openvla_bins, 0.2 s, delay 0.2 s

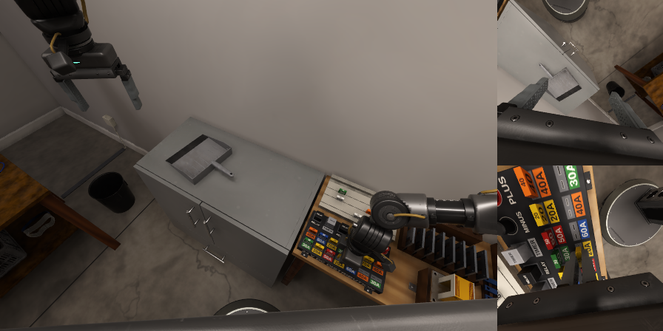R 314 305 716, 0 62 78, -51 68 -54, 8. L -314 -140 488, 0 62 79, -100 4 -3, 110. Base. Camera 806, 0 -62 -79

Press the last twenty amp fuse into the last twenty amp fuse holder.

128 133 134 128 128 128 0 128 128 128 128 128 128 255 128 128 128
